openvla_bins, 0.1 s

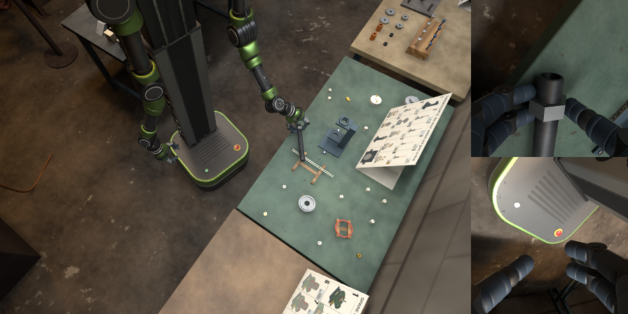R -329 -25 1548, 40 -1 91, -3 -100 0, 30, tips 0 -24 145, 12 23 146, -12 23 146. L 329 -146 1452, 36 47 81, 93 -16 -32, 24, tips 0 21 144, 12 -22 146, -12 -19 146. Base. Camera 2042, -2 -40 -92

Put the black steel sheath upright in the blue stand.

128 128 128 128 128 128 61 128 128 128 128 128 128 128 128 128 128 128 128 128 128 128 17 128 128 128 128 128 128 128 128 128 128 128 128
